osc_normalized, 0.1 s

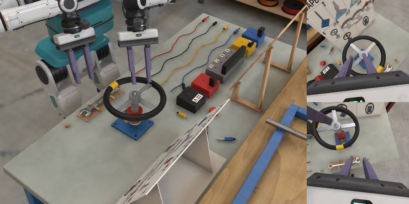R 391 -254 187, 35 -11 -93, -21 -98 3, 39. L 552 -136 208, 39 -25 -88, -53 -85 1, 41. Base. Camera 1226 -820 997, -49 54 -68, 72 69 3

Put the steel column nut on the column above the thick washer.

[-0.032, 0.131, -0.072, -0.007, 0.045, 0.104, 0.39, 0.053, 0.127, -0.023, 0.007, 0.005, 0.048, 0.20, 0.000, 0.000, 0.000]
